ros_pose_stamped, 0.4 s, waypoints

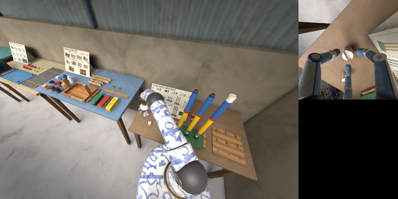R 605 212 52, 0 0 -100, 0 -100 0, 49, tips 0 -32 146, 28 16 146, -29 16 146. Base. Camera 19 153 918, 66 2 -75, 2 -100 0
pose: {position: {x: 0.6052, y: 0.2122, z: 0.0525}, orientation: {x: 1.000, y: -0.002, z: 0.000, w: 0.000}}
gripper: {position: 0.0486}
thumb: {thumb_x: 0.0000, thumb_y: -0.0317, thumb_z: 0.1465}
index: {index_x: 0.0277, index_y: 0.0159, index_z: 0.1465}
middle: {middle_x: -0.0288, middle_y: 0.0164, middle_z: 0.1461}
base: {forward: 0.0000, left: 0.0000, turn_left: 0.000}

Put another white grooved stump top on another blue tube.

pose: {position: {x: 0.6041, y: 0.2122, z: 0.0272}, orientation: {x: 1.000, y: -0.002, z: 0.001, w: 0.000}}
gripper: {position: 0.0366}
thumb: {thumb_x: 0.0000, thumb_y: -0.0242, thumb_z: 0.1465}
index: {index_x: 0.0218, index_y: 0.0129, index_z: 0.1464}
middle: {middle_x: -0.0240, middle_y: 0.0135, middle_z: 0.1461}
